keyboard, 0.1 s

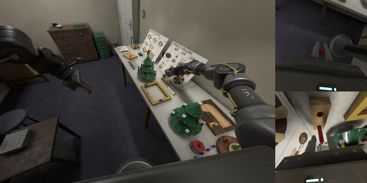R 268 545 718, -39 71 59, -84 -1 -54, 34. L -268 365 358, 37 91 19, 46 0 -89, 13. Base. Camera 607, 0 74 68, 100 0 0

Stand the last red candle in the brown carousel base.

R> a3 f4 w4 L> d14 r16 w2 x13
